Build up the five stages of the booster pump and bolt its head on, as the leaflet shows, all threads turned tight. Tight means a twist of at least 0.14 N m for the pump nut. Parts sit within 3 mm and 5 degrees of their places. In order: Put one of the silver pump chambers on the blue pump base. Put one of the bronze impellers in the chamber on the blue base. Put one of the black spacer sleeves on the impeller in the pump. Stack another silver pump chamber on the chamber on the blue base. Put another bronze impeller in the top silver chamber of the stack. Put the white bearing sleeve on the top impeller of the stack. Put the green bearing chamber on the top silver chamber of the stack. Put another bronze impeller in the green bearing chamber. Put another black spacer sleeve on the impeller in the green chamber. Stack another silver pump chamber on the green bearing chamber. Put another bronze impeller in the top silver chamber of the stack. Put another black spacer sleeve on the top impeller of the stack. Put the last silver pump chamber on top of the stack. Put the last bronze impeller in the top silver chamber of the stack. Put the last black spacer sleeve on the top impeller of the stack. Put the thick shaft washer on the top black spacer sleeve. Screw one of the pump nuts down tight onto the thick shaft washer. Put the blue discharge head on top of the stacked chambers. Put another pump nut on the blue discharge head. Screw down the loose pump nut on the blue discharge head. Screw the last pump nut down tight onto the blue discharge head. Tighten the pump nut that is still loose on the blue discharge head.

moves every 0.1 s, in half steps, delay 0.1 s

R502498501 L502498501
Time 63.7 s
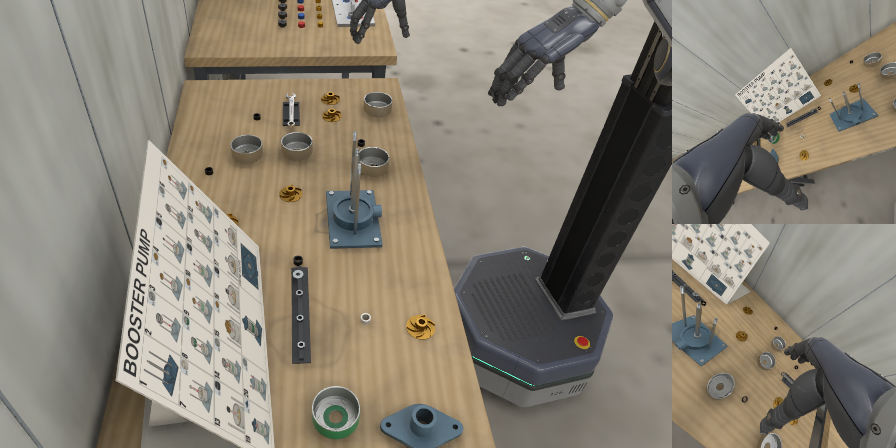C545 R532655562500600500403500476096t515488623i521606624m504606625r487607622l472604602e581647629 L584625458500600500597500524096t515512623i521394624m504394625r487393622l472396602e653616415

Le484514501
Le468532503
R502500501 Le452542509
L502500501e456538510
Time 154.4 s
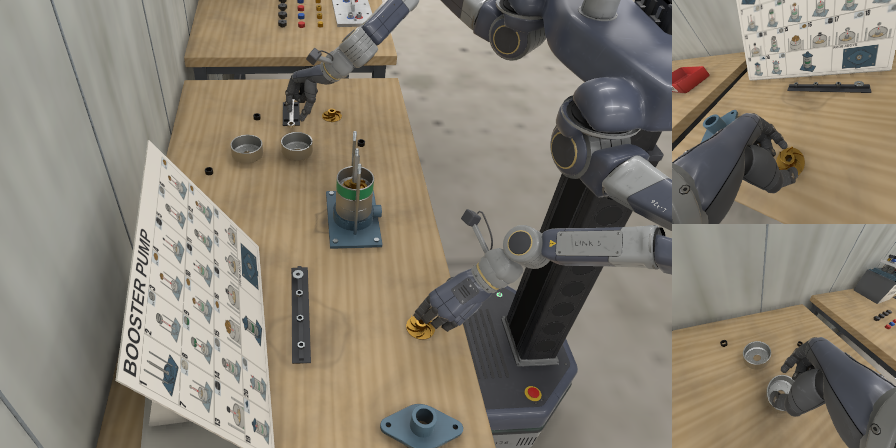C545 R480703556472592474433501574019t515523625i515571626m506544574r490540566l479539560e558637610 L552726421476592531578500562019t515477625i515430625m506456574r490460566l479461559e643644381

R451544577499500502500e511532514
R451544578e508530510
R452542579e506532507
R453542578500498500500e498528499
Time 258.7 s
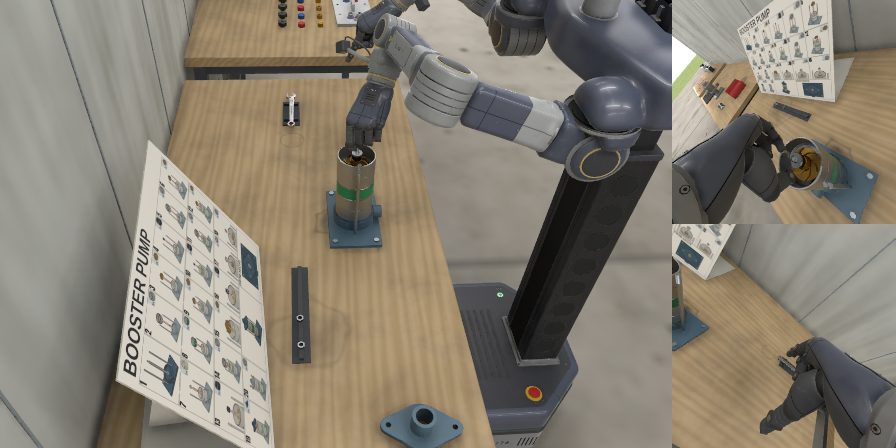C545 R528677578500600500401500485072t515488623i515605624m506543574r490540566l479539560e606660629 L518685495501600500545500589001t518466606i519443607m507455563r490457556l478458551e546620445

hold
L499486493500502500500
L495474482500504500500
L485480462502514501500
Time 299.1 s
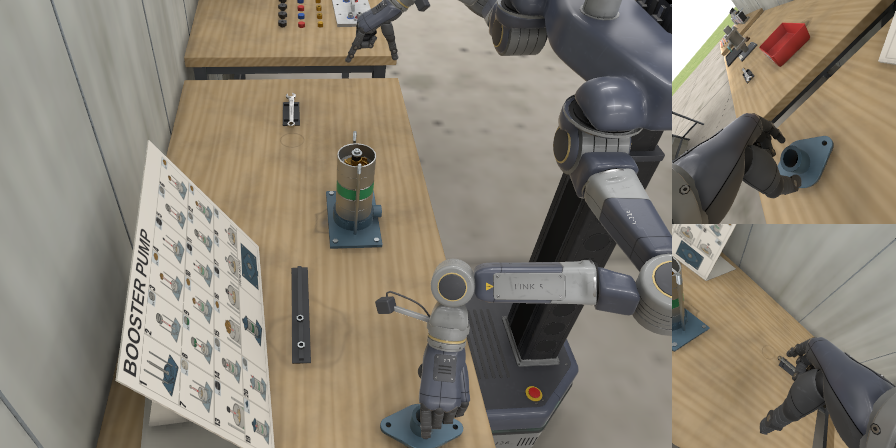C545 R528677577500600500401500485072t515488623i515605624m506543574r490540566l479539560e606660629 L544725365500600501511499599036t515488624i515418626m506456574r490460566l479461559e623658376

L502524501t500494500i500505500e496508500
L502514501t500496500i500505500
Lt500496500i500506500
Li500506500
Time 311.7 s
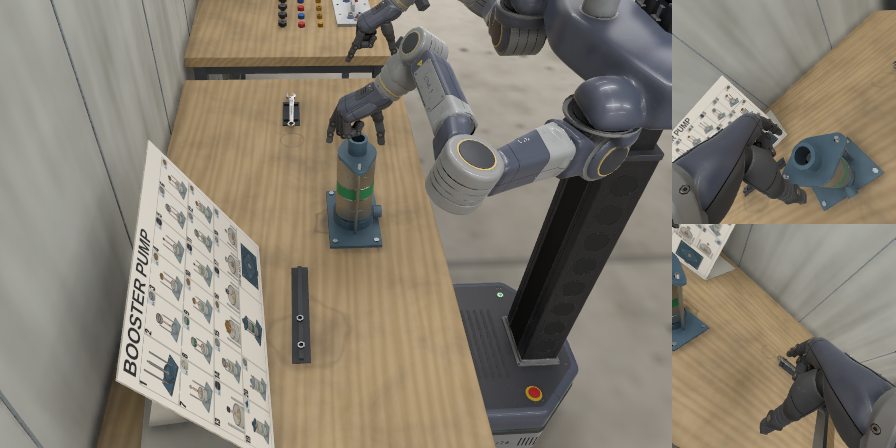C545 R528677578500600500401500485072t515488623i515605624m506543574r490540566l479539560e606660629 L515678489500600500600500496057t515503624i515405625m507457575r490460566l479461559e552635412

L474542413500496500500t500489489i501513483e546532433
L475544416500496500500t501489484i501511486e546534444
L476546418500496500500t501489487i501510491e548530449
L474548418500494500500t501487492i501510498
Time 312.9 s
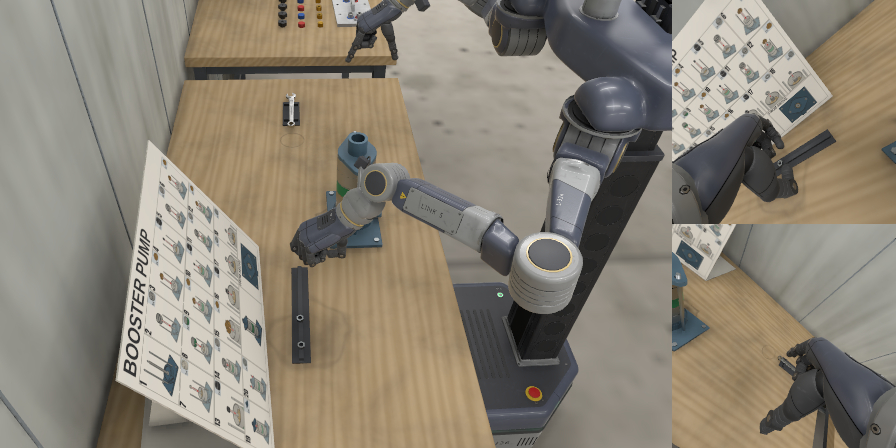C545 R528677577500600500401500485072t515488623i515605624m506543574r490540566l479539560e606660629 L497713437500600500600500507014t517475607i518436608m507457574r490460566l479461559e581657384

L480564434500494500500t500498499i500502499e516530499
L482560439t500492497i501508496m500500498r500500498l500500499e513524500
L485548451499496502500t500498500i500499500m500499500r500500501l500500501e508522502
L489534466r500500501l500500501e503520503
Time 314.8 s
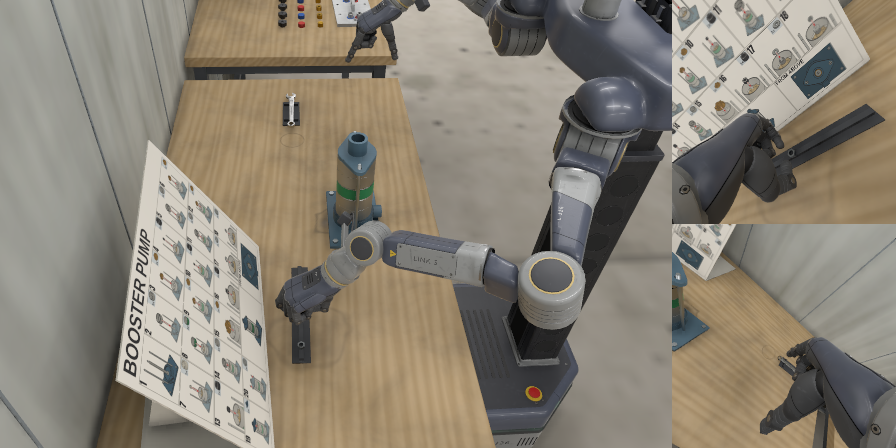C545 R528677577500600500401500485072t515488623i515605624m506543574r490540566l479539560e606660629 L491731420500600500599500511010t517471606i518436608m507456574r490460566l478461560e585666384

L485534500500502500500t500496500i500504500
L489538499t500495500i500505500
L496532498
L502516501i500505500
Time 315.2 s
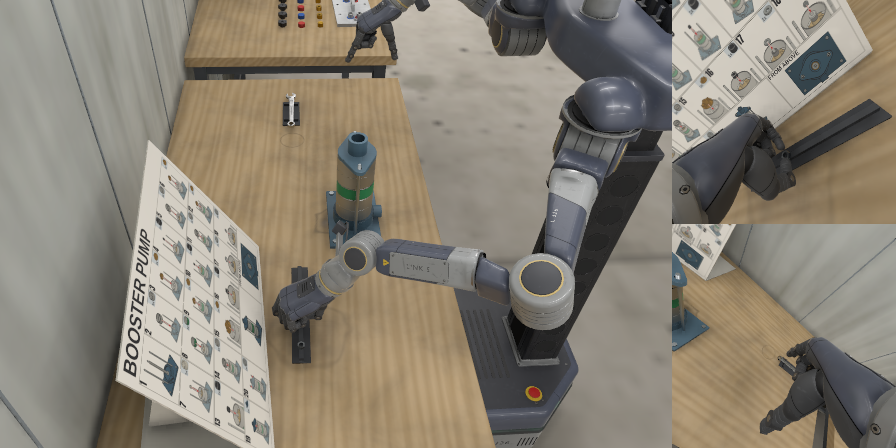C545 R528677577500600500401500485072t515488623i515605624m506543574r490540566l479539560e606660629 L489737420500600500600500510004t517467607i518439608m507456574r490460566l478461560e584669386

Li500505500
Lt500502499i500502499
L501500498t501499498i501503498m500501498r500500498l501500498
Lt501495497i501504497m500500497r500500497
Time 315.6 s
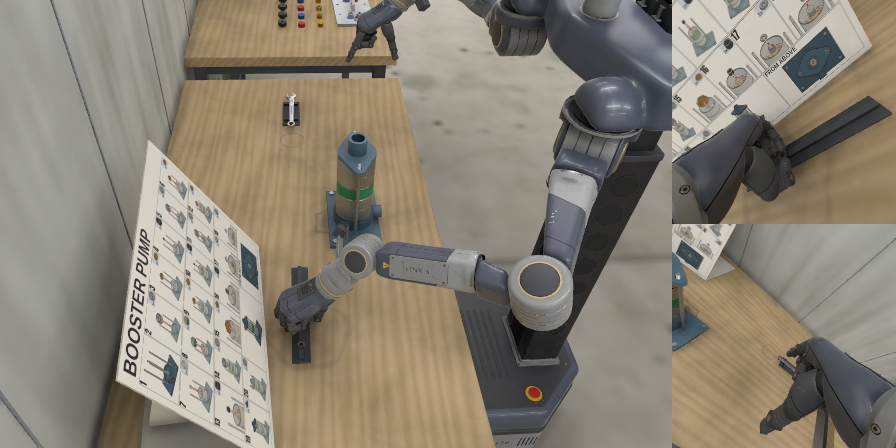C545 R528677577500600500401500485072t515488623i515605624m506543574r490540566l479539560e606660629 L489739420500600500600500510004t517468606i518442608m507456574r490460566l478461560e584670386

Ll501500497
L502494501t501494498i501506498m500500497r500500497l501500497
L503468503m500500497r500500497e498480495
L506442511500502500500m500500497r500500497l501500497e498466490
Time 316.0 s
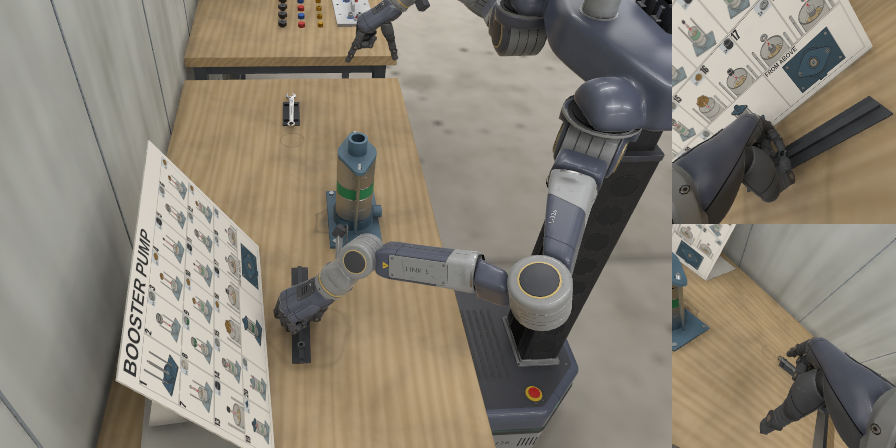C545 R528677577500600500401500485072t515488623i515605624m506543574r490540566l479539560e606660629 L489738421500600500600500510002t518466606i519443608m507456570r490460563l479461556e583670386

L513430535500506500500t500494498i501506497m500500497r500500497e495462491
L520426558500512500500e491466496
L522430572500516500500m500500497r500499497l500500498e487466499
L524434577500516500500e480470504
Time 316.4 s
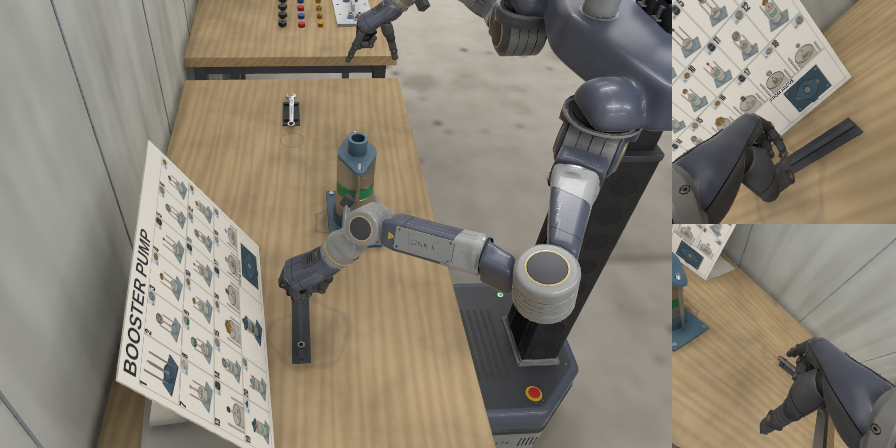C545 R528677577500600500401500485072t515488623i515605624m506543574r490540566l479539560e606660629 L492722429500600500600500503001t517466606i519443608m507456567r490460560l480461554e583663384

L525436580500514500500m500500497l500499498e474468508
L525436580500514500500e471464511
L526436578501516498500m500499498r499499499l500499499
L524434577501516498500
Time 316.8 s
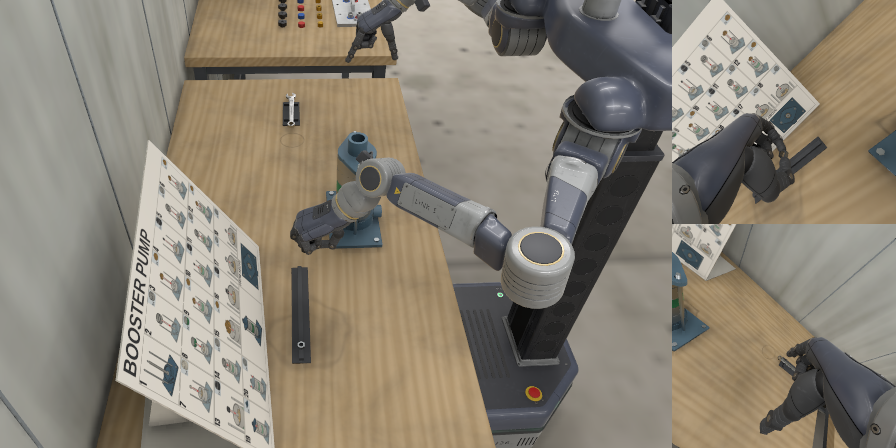C545 R528677577500600500401500485072t515488623i515605624m506543574r490540566l479539560e606660629 L496710445499600499600501494001t517466606i519443608m507456564r491459558l479460552e578655386

L524436577502516501500
L526436578502516501500r500499499l500499499e462464524
Re498498499 L526436578500514500500e460458530
L526436578500514500500e460462534
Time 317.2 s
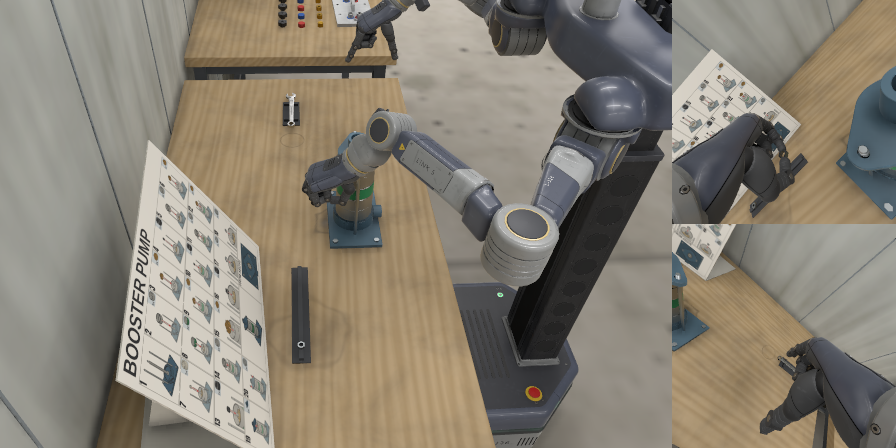C545 R528677577500600500401500485072t515488623i515605624m506543574r490540566l479539560e606660629 L502694464499600500598501480002t517466606i519443608m507455563r490458556l478459551e571648390

L526436578501516498500e460464539
L526436578501516498500e461464541
L525438580500516500500e461464546
L526446582500516500500e460468552
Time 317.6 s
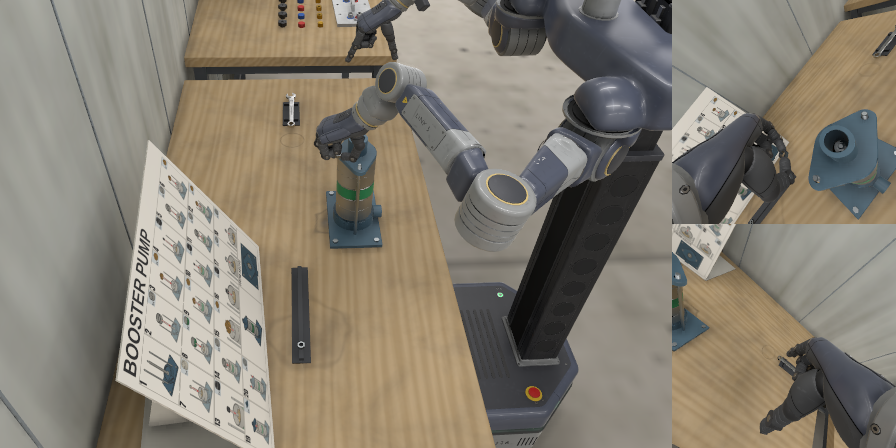C545 R528677578500600500401500485072t515488623i515605624m506543574r490540566l479539560e606660629 L507680482500600500595500469002t517466606i519443608m507455563r490458556l478459551e562639398

L528470588500516500500e459482556
L531496591502516501500e460494559
L527518585502516501500e464502558
L524530573500514500500
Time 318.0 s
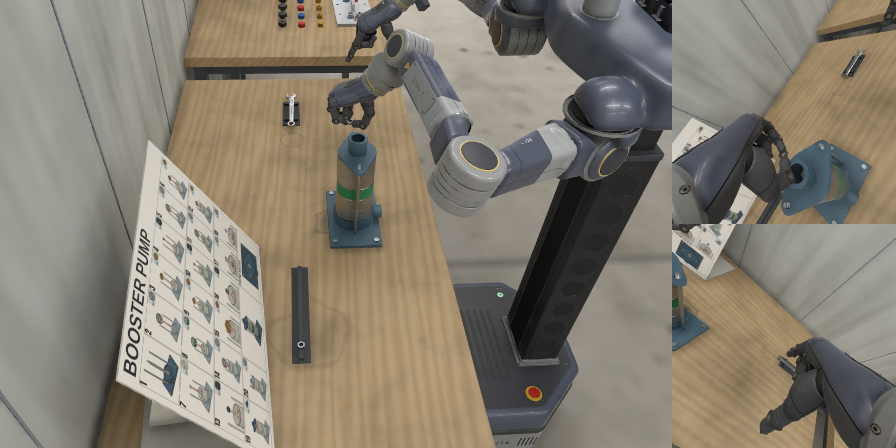C545 R528677578500600500401500485072t515488623i515605624m506543574r490540566l479539560e606660629 L513676502499600500590501457002t517466606i519443608m507455563r490458556l478459551e553634411

L518536548500510500500
L510534522502508501500
L505520504
L503506497
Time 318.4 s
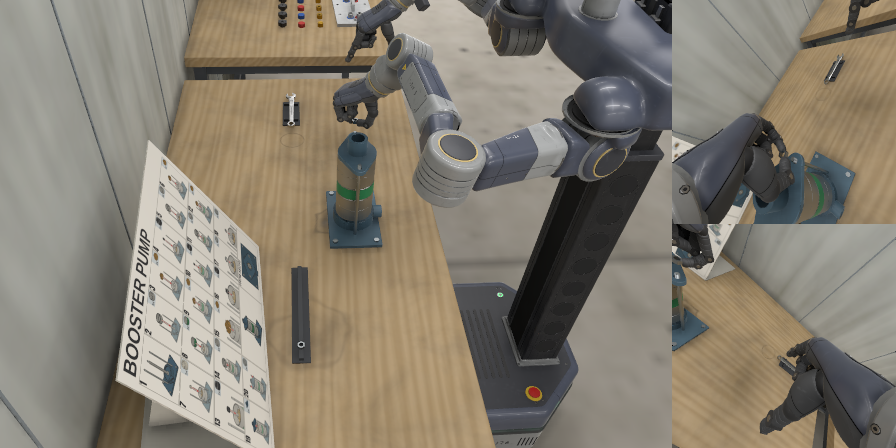C545 R528677578500600500401500485072t515488623i515605624m506543574r490540566l479539560e606660629 L516683511500600500587500450002t517466606i519443608m507455563r490458556l478459551e548638419

hold
hold
hold
hold
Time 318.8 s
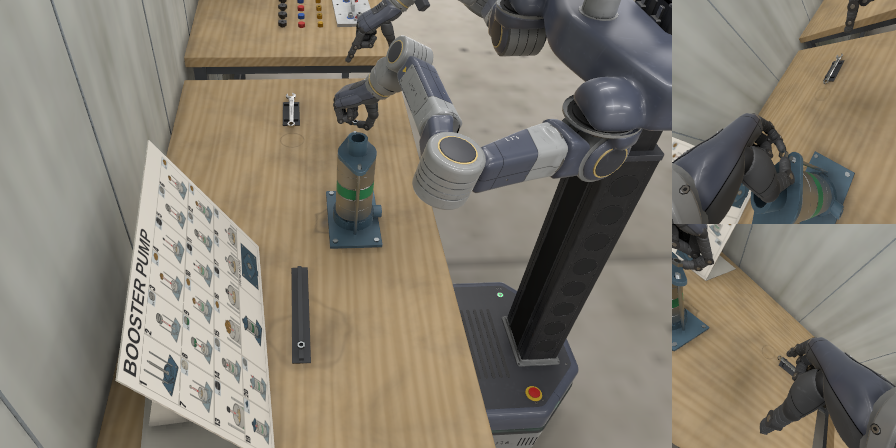C545 R528677578500600500401500485072t515488623i515605624m506543574r490540566l479539560e606660629 L516684511500600500587501450002t517466606i519443608m507455563r490458556l478459551e548638419

hold
L503498495
hold
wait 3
Lt502495498i501506496r500499500l500499500
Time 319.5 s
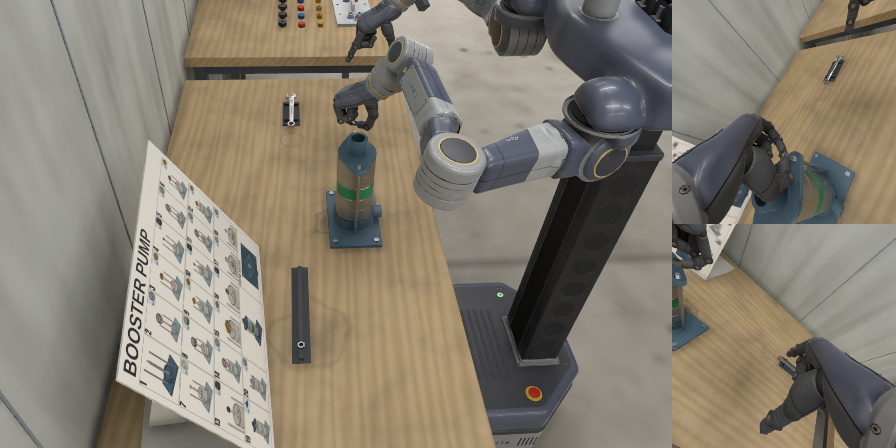C545 R528677578500600500401500485072t515488623i515605624m506543574r490540566l479539560e606660629 L516683511500600500587501450002t517466606i519443608m507455563r490458556l478459551e548638418

hold
hold
L503512499
L503524499
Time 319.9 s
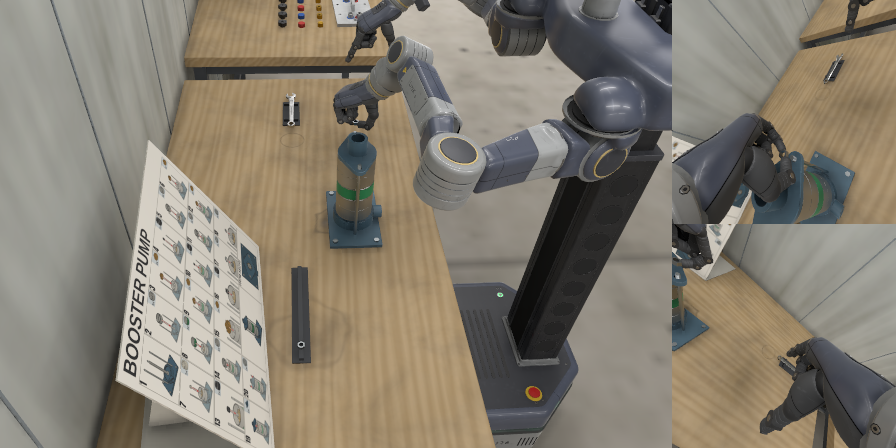C545 R528677578500600500401500485072t515488623i515605624m506543574r490540566l479539560e606660629 L516684511499600500587501451002t519466606i519443607m507455563r490457556l478458551e548638418

L501524498
L501516498
L503510497e501498498
L503508497
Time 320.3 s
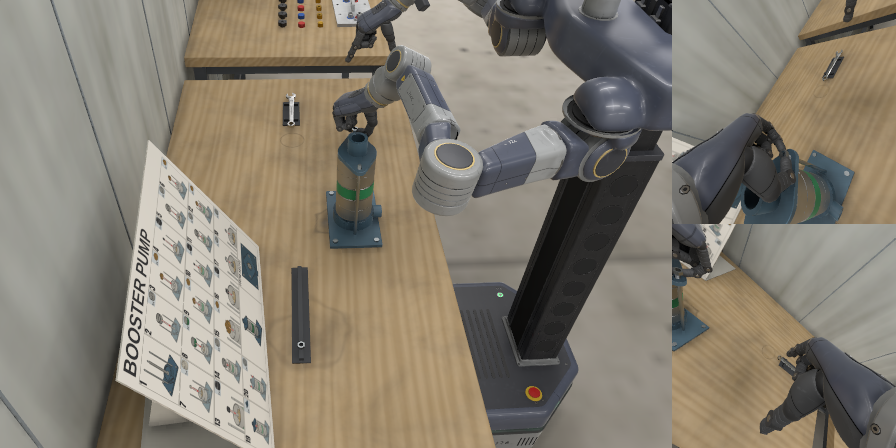C545 R528677578500600500401500485072t515488623i515605624m506543574r490540566l479539560e606660629 L516689511500600500587500451002t519466606i519443607m507455563r490457556l478458551e548641418

hold
hold
hold
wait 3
L503502499
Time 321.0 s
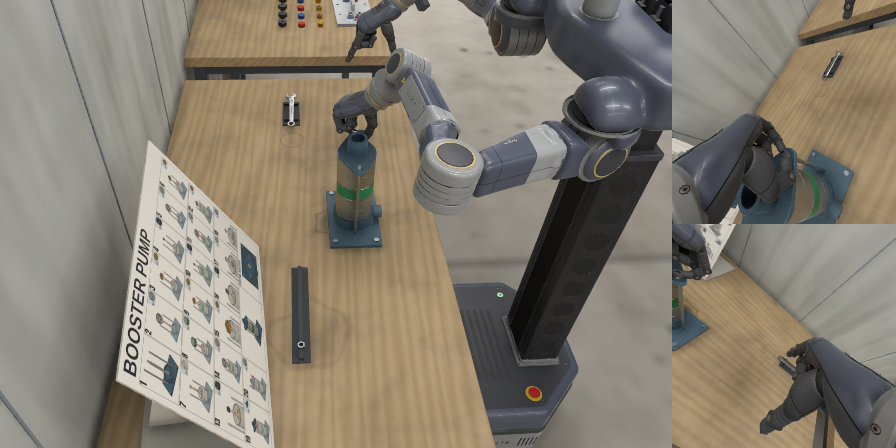C545 R528677578500600500401500485072t515488623i515605624m506543574r490540566l479539560e606660629 L516689511500600500587501451002t519466606i519443607m507455563r490457556l478458551e548641418

hold
L503502499
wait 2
L503498499t500496498i501504498
Lt500499499i500502499
L503498499t500501500i500499500
L501492498t500503500i500498500
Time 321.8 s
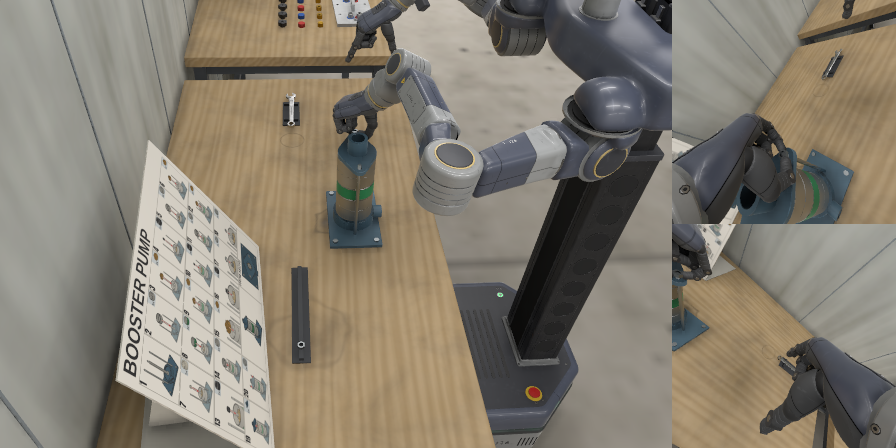C545 R528677578500600500401500485072t515488623i515605624m506543574r490540566l479539560e606660629 L516690511500600500587500451002t518466606i519443607m507455563r490457556l478458551e548641418

L498466499t500504501i500497500
R503500495t500509501i500496501 L490438498500498500500t500505500i499496500
R498502471t500516501i500489501 L463426494500494500500t499503500i499495500m500501505r500501502l500502503
R493504444t500516499i500489501 L438432487500488500500i499496500m500502507r500502506l500501503e499466517
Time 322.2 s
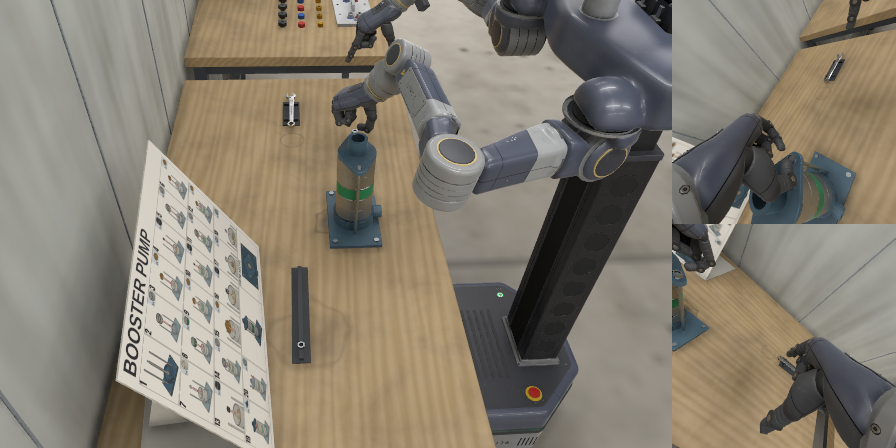C545 R528677577500600500401500485070t515489623i515604624m506543574r490540566l479539560e606660629 L515683511500600500587501451008t519470607i518439607m507455563r490457556l478458551e548638419

R486508421t500512494i500486495 L434460461500486500500m500502508r500501504l501502506e506478496
R484510407t501512486i500487488 L445490433500484500500t500499500m499500506r500501503l500501503e515500467
R485510398t501511485i501486483 L468522412500484500500r500500502l501502503e524518447
R488510397t501510488i501489487 L488544406500486500500m500499503l501501503e532530435
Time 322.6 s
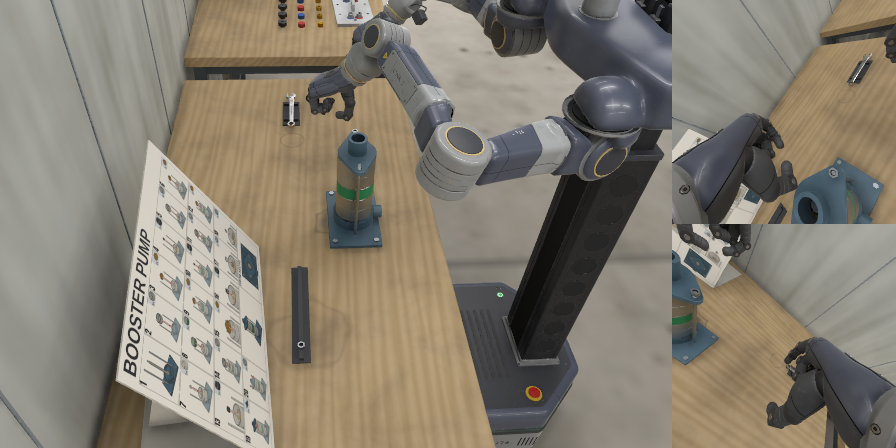C545 R525679562500600500401500485041t516509618i515586620m506543574r490540566l479539560e591655628 L501674503500600500592500460010t518472606i518435607m507457571r490459561l478460556e550634417

R487510399t501512494i501490494 L495554405500488500500r500500502e538536432
R485510403t501515498i501490499 L497554406499488502500t500499500r500501504l500500502e544530434
R485512403i502488500 L496554408499488502500i500501500r500500502e545534441
R485512403t501506500i501495500 L494554407500488500500r500500502l500500501e547538447
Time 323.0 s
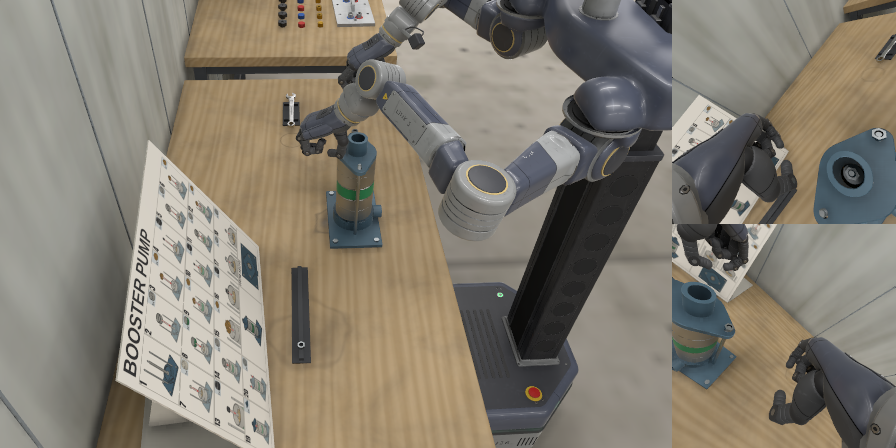C545 R521682540500600500401500485019t517524607i517572608m506543574r490540566l479539560e568648618 L499685482500600500595500470010t518471606i518435608m507456574r490459564l479461559e558641403

R486510406i500495500 L494552407500488500500e549532450
R486510410t500496500 L494552407500488500500
R490508427t500498500 L496552408500488500500
R495506449t499500499i500499499 L496554408500486500500e548528467
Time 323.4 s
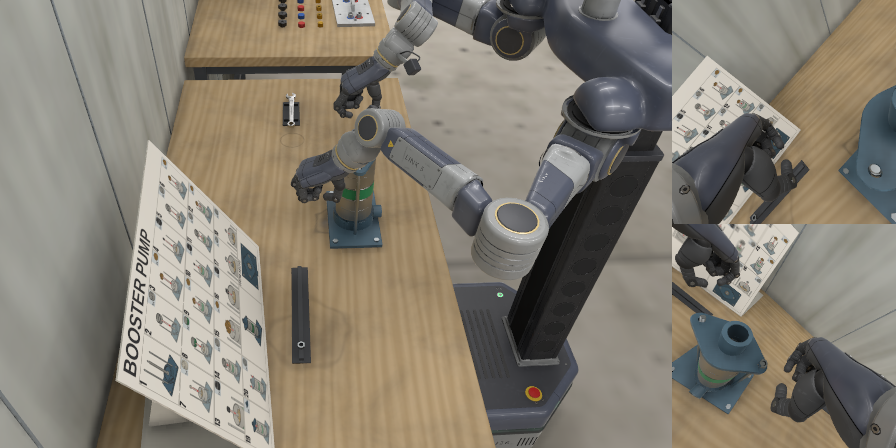C545 R517684519500600500401500485009t518529607i517565608m506543574r490540566l479539560e549645601 L497697462500600500598500478009t518470606i518436608m507456574r490460566l479461560e569648391

R498502475t500502499i501496499m500500499r500500499l500500499 L495554410500486500500
Rt500503500i500499500m500501500r499500500 L495552410499488502500
Rt500501499i500498499r500500499 L495552410498488499500e542526480
Rt500501500i500501500r500500501 L495552410498488499500e538522485
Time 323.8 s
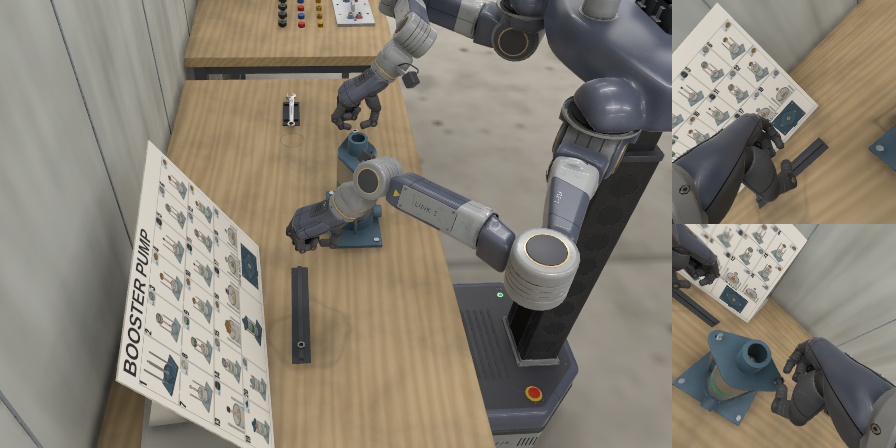C545 R516685512500600500401500485008t517530606i518562608m506543573r490540566l478539559e544645594 L495709441500600501599500488009t518470606i518436608m507456574r490460566l479461560e581656384

Rm500500501 L494552409500488500500e536528488
L494552407499488502500e533526491
L495552410499488502500
L495548416500488500500
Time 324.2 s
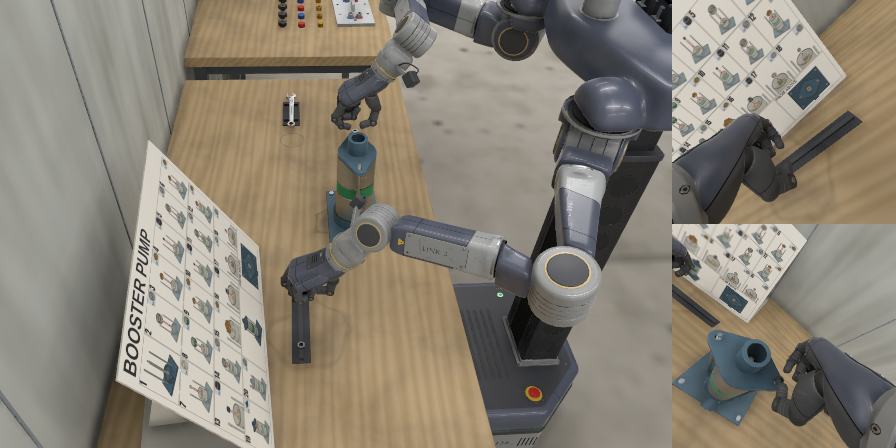C545 R516685512500600500401500485008t517531606i518563608m506544574r490540567l478539559e545645594 L494721421500600500600500497009t518470606i518436608m507456574r490460566l479461560e589661381

L496538432498490499500
L498528451498492499500
L500514476
hold
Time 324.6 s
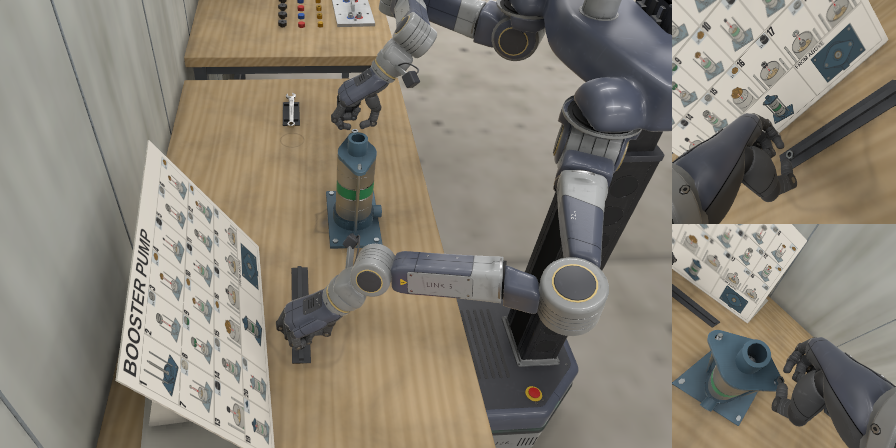C545 R516685512500600500401500485008t517531606i518563608m506543574r490540567l478539559e545645594 L493730405501600500600499505009t518470606i518436608m507456574r490460566l479461560e593666381

L502496501499500502500
hold
hold
hold
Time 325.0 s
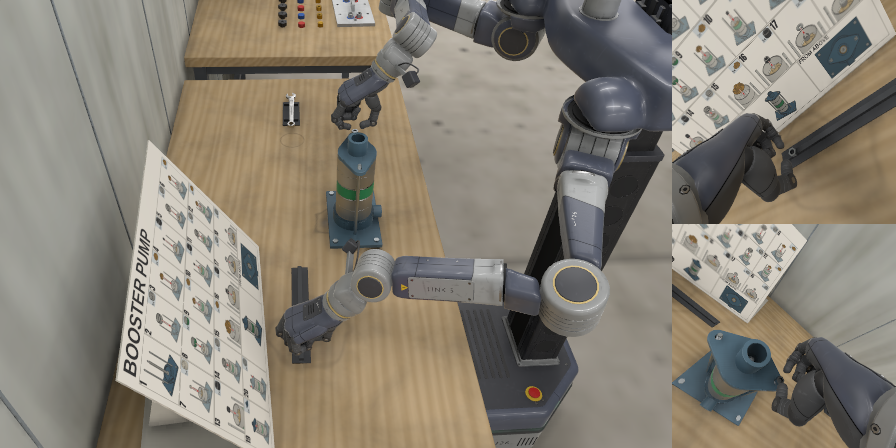C545 R516685512500600500401500485008t517531606i518563608m506543574r490540567l478539559e545645594 L493731404500600500600500506009t518470606i518436608m507456574r490460566l479461560e593666381

R501498503 L502498505
R502498505 L501498507e496494500
R502500505
hold
hold
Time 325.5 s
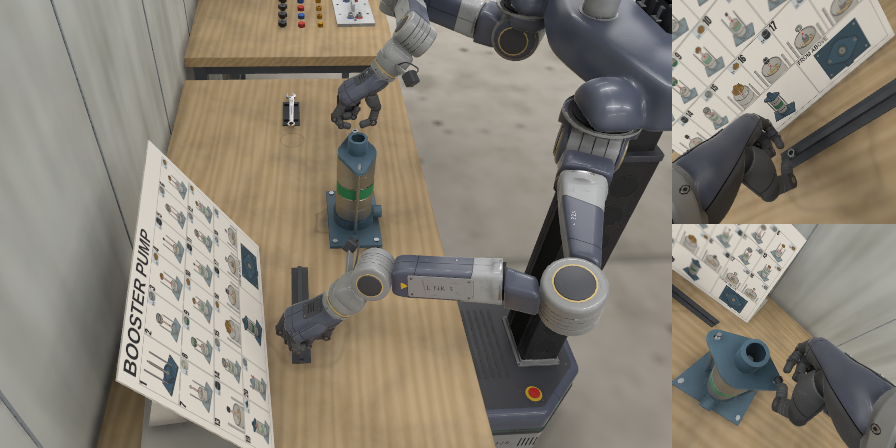C545 R516685512500600500401500485008t517531606i518563608m506543574r490540567l478539559e545645594 L492731405500600500600500505009t518470606i518436608m507456574r490460566l479461560e593665381

hold
R501512503
R504524502
R517520501
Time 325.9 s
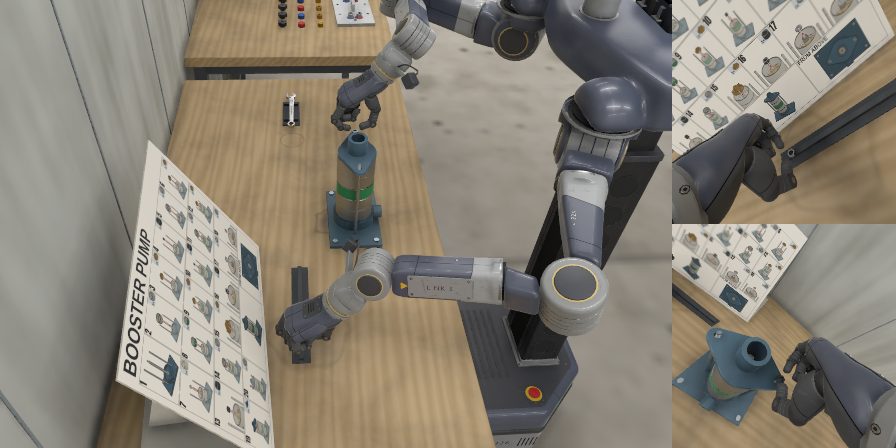C545 R516687512500600500401500485008t517531606i518563608m506543574r490540567l478539559e545646595 L493731405500600500600500506009t518470606i518436608m507456574r490460566l479461560e592665381

R530508503e501498498
R523500517e510494516
R510502531i500495499 L504496502
R492502527i500492498
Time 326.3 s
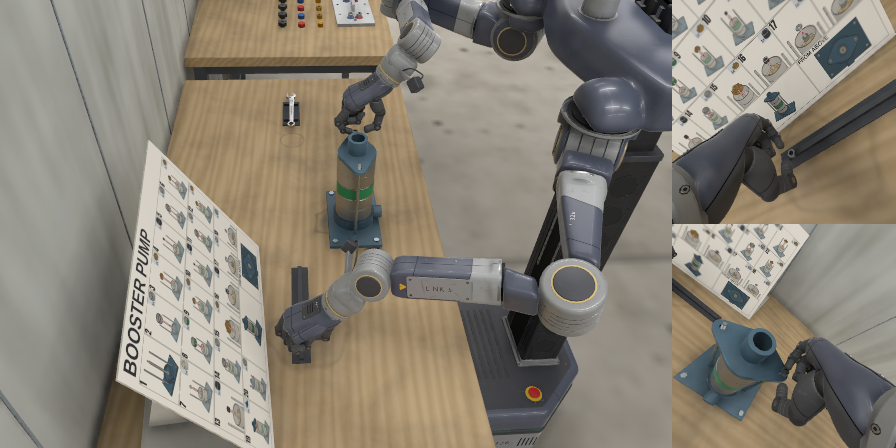C545 R519689514499600500401499485010t517531606i517569609m506544574r490540567l478539559e546646596 L492731404500600500600500506009t518470606i518436608m507456574r490460566l479461560e593665381

R473498512i500493498
R465498490i500498499
R473502472i500501500
R486502463
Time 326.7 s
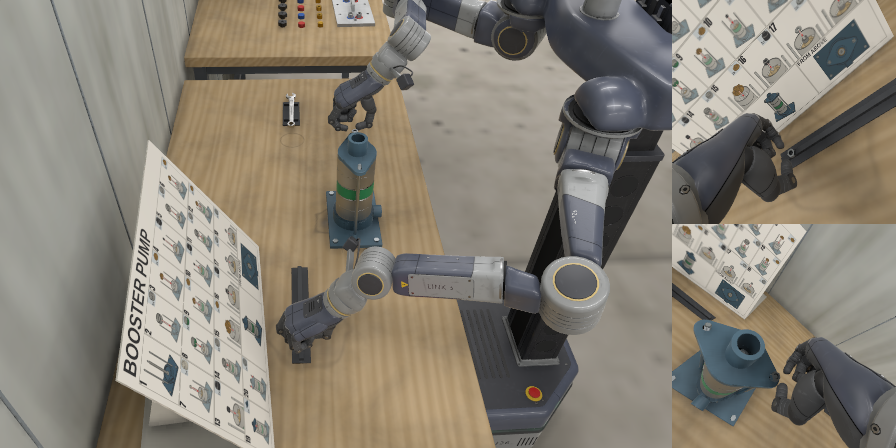C545 R514689515500600500401500485007t517531606i518562607m506543574r490540567l478539559e547647598 L493730405500600500600500506009t518470606i518436608m507456574r490460566l479461560e593665381

R502500463e480490467
R521498470t505502499e486490474
R536496475
R536496493t509502499
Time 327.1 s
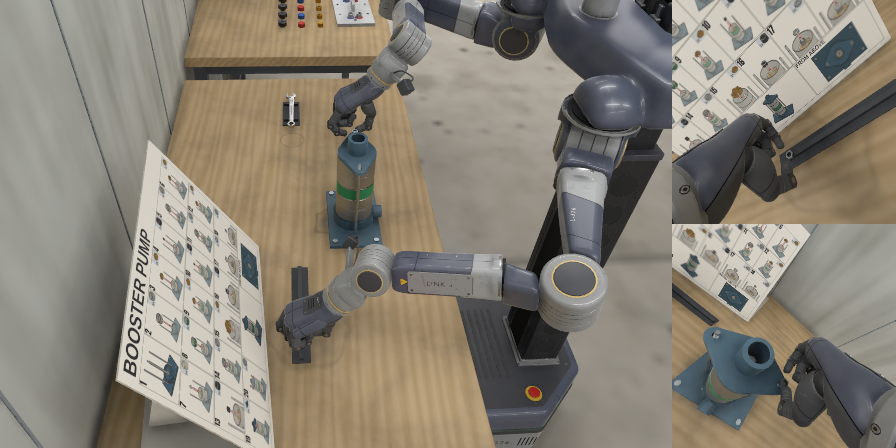C545 R516689510500600499401500485008t512530607i518563608m506544574r490540567l478539559e544646593 L493730406500600500600500505009t518470606i518436608m507456574r490460566l479461560e592666381

R530498521t505501500
R519500540t502500500
R504502544t500499501
R485502542i500495499
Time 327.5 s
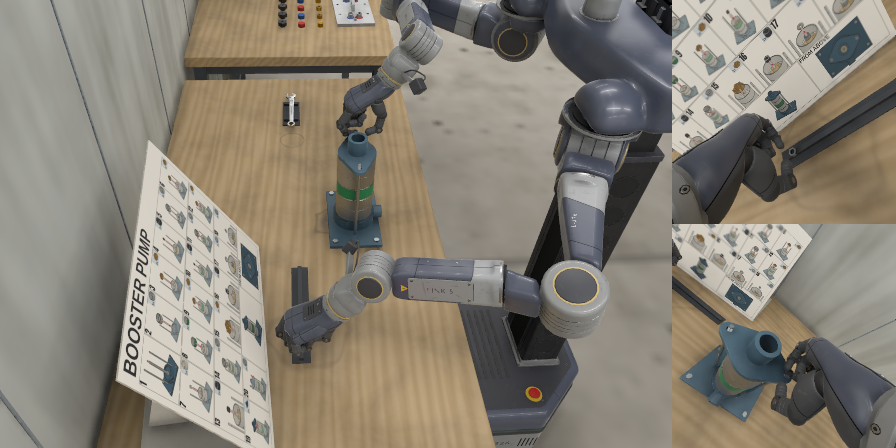C545 R519689512499600500401499484010t519531606i518570609m506544574r490540567l478539559e545647595 L493731404500600500600500506009t518470606i518436608m507456574r490460566l479461560e593665381

R474498519i500492498e507498510
R468498492t499500500i500497499
R474502470i500499500
R485502460i500501500
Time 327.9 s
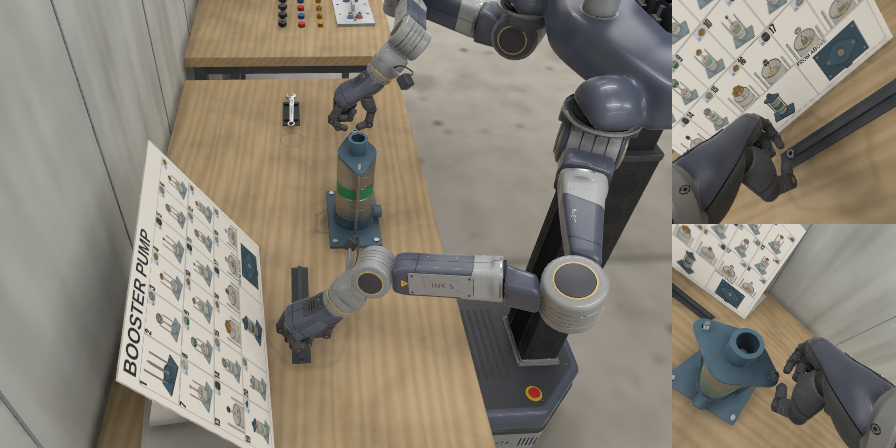C545 R514689515500600500401500485007t518531607i518562608m506543574r490540567l478539559e547647598 L493730405500600500600500505009t518470606i518436608m507456574r490460566l479461560e593665381

R500500462
R521498470t505502499
R535498477t510502498e491496485
R536496493t511503498e501492503
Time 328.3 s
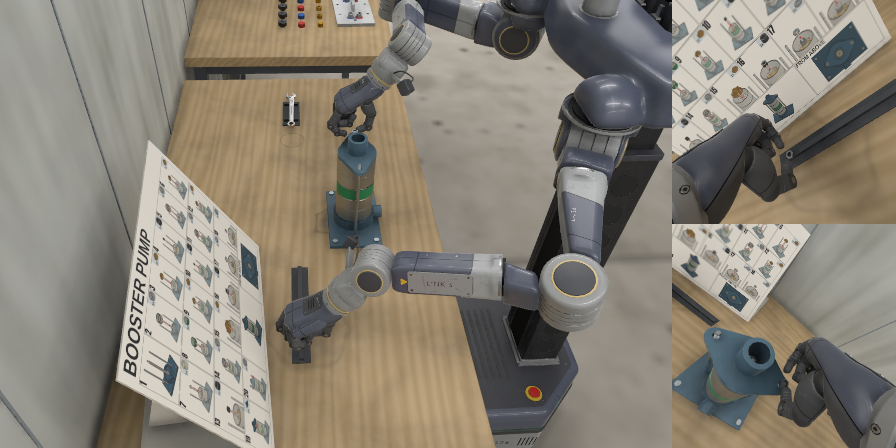C545 R515689510500600499401500485009t512529607i518563608m506543574r490540567l478539559e544647593 L493730406500600500600500505009t518470606i518436608m507456574r490460566l479461560e592665381

R530498521t504501499e513496524
R519500540t500500501
R504500544t498499501
R485500542i500495499
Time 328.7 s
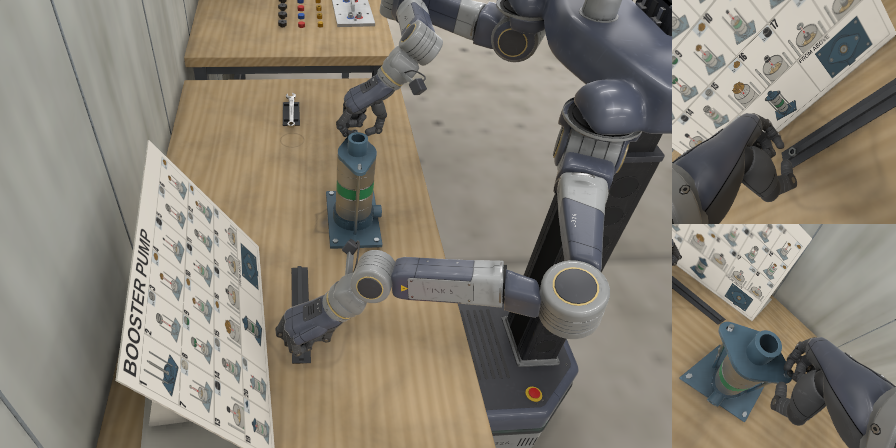C545 R519689512499600500401499484010t519531606i518570610m506544574r490540567l478539559e545647595 L493731404500600500600500506009t518470606i518436608m507456574r490460566l479461560e593666381

R474498519i500492498
R469498490i500497499
R474502470i500499500
R485502462i500501500e478494466
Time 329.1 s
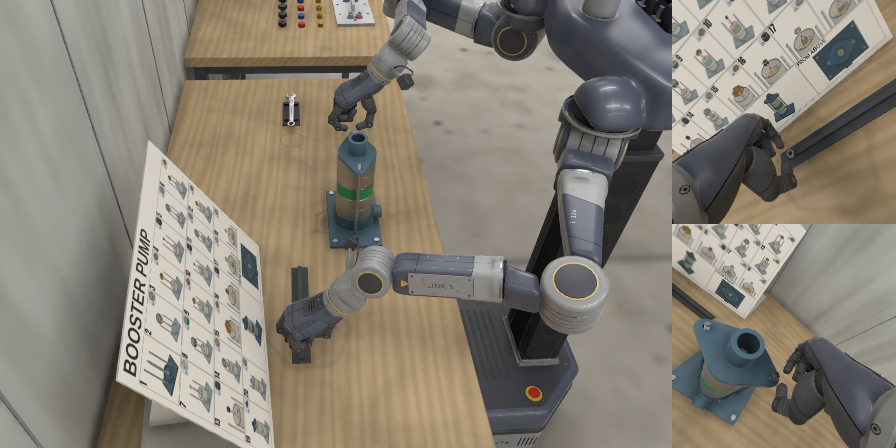C545 R514689515500600500401500485007t517531607i518562608m506543574r490540567l478539559e547648598 L493730405500600500600500505009t518470606i518436608m507456574r490460566l479461560e593665381

R500502462e479492464
R521498470t505502499e485494471
R535496477t508502498e491498485
R536496493t509503498e501496503
